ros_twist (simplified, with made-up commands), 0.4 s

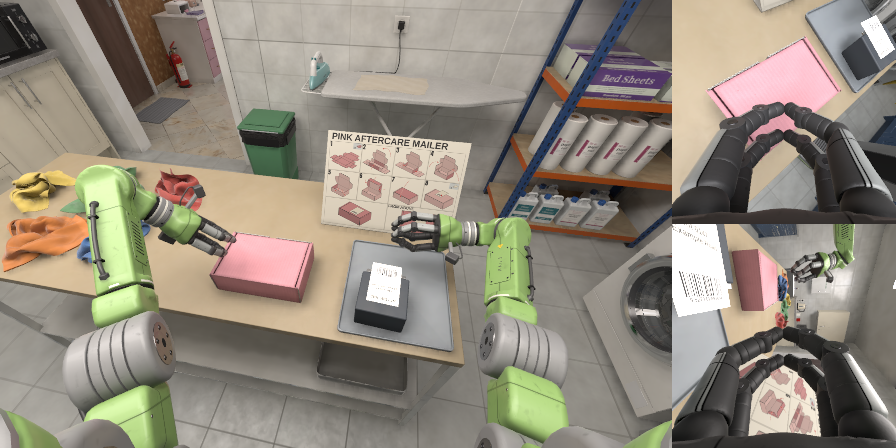R 595 -149 986, 16 98 -14, 2 14 99, 0, tips 18 -7 146, 18 6 146, -18 6 146, -18 -7 146. L 555 274 983, 17 -55 -82, -72 -63 27, 0, tips 18 7 147, 18 -7 147, -18 -7 148, -18 7 148. Base. Head 0 46. Camera 114 1 1517, 69 1 -72, 1 -100 0

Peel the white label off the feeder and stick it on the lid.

right_twist: {linear: {x: -0.004, y: 0.000, z: -0.081}, angular: {x: 0.00, y: 0.00, z: 0.00}}
right_gripper: {position: 0.025}
right_thumb: {thumb_x: 0.000, thumb_y: -0.034, thumb_z: 0.004}
right_index: {index_x: 0.000, index_y: 0.041, index_z: 0.005}
right_middle: {middle_x: 0.000, middle_y: 0.042, middle_z: 0.005}
right_ring: {ring_x: 0.000, ring_y: -0.039, ring_z: 0.005}
left_twist: {linear: {x: 0.000, y: 0.000, z: 0.000}, angular: {x: 0.00, y: 0.00, z: 0.00}}
left_gripper: {position: 0.000}
left_thumb: {thumb_x: 0.000, thumb_y: -0.029, thumb_z: -0.015}
left_index: {index_x: 0.000, index_y: 0.043, index_z: -0.023}
left_middle: {middle_x: 0.000, middle_y: 0.043, middle_z: -0.024}
left_ring: {ring_x: 0.000, ring_y: -0.044, ring_z: -0.023}
cmd_vel: {linear: {x: 0.000, y: 0.000}, angular: {z: 0.000}}
head: {pan: 0.00, tilt: 0.00}
